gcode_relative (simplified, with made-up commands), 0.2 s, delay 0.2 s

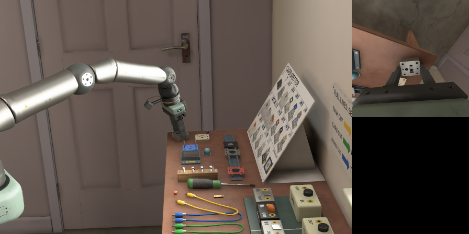R 806 119 30, 21 -3 -98, 16 99 0, 50. Base. Camera -308 -1557 845, 51 78 -35, 82 -56 -5

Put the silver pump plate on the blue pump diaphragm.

G91 G1 X-4.7 Y-11.2 Z10.2 A0.1 B-0.1 C-7.6 S45.4
